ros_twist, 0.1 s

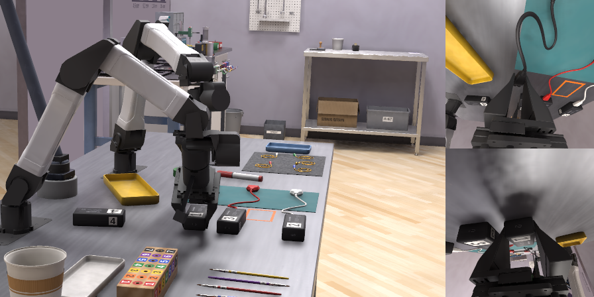R 414 -159 15, -11 52 -85, -98 -19 1, 48. L 332 94 75, 0 -25 -97, 100 6 -2, 19. Camera 860 -1656 484, -25 95 -19, 97 26 3

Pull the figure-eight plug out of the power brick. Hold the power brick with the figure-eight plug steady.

right_twist: {linear: {x: 0.004, y: -0.012, z: 0.000}, angular: {x: -0.07, y: -0.03, z: 0.00}}
right_gripper: {position: 0.075}
left_twist: {linear: {x: 0.001, y: 0.027, z: 0.021}, angular: {x: -0.60, y: -0.19, z: -0.27}}
left_gripper: {position: 0.009}
